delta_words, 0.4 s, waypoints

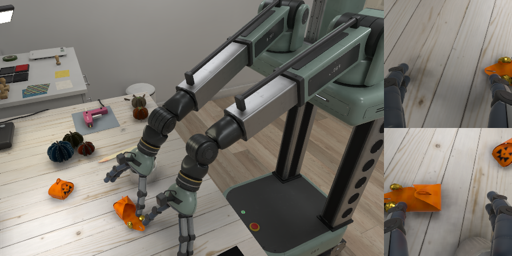R -200 594 568, -48 83 -28, -66 -14 73, 126, tips 0 -79 144, 12 74 147, -12 74 147. L -71 602 423, -38 84 -40, -67 5 74, 126, tips 0 80 144, 12 -74 147, -12 -74 147. Camera 623, 0 55 84, 100 1 0

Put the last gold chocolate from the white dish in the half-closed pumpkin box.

R up 1t500501500 L right 0 tipaway 0t500500500
